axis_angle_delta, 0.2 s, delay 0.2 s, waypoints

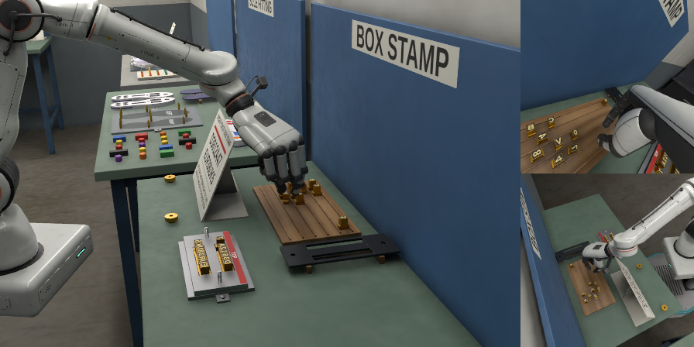R 674 160 81, 12 7 -99, 81 -59 6, 6, tips 21 47 177, 22 86 178, 9 62 106, -14 57 94, -31 55 85. Base. Camera 810 -1025 563, -15 92 -35, 99 15 -4

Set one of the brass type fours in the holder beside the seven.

position: 0.4 10.8 -0.8; rotation: 0.07 -0.10 -0.99 28.8; gripper: 0.5; thumb: 0.0 0.1 0.0; index: 0.0 0.0 0.0; middle: 0.0 0.0 0.0; ring: 0.0 0.0 0.0; little: 0.0 0.0 0.0
base: 0.0 0.0 0.0
